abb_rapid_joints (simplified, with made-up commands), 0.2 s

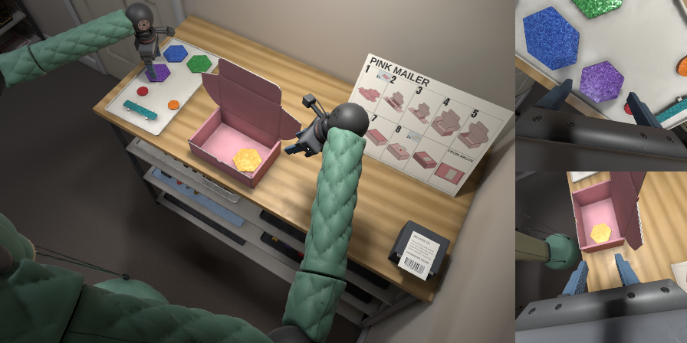R joints 28 53 -24 96 91 -90 -65, 741 -411 228, -3 57 -82, 100 -2 -6, 50. L joints 41 28 -44 77 45 -94 -27, 871 246 53, 0 0 -100, -84 -54 0, 100. Torso joints 915. Base. Camera 216 -646 1095, 40 28 -87, 54 -84 -2
T_ROB_R: MoveAbsJ [28.4,52.5,-23.8,96.0,91.5,-90.5,-64.8], v10, fine, tool0;
T_ROB_R: g_MoveTo 49.6;
T_ROB_L: MoveAbsJ [41.3,27.8,-43.7,77.3,44.9,-94.2,-27.4], v10, fine, tool0;
T_ROB_L: g_MoveTo 99.8;
Set_torso [915.1];
Set_base [0.0,0.0,0.0];

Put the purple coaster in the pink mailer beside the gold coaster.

T_ROB_L: MoveAbsJ [40.5,27.4,-44.3,75.6,44.4,-92.3,-28.5], v150, fine, tool0;
